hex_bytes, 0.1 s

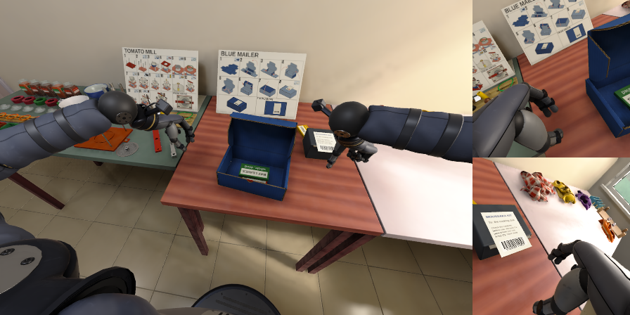R 331 402 368, 3 100 3, 92 -4 39, 76, tips 15 1 125, 24 92 126, 7 92 126, -10 40 66, -21 39 59. L -164 387 429, 30 95 -7, -24 0 -97, 28, tips 15 -25 124, 24 -68 125, 6 -68 125, -10 -40 66, -21 -39 60. Base. Camera 524, 0 73 69, 100 0 0

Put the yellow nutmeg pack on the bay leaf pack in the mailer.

86F90A81680B8078E236C800800800800800800800800800800800800800800800800800800800800800B53800800800800800800800800800800800800800800800800800800
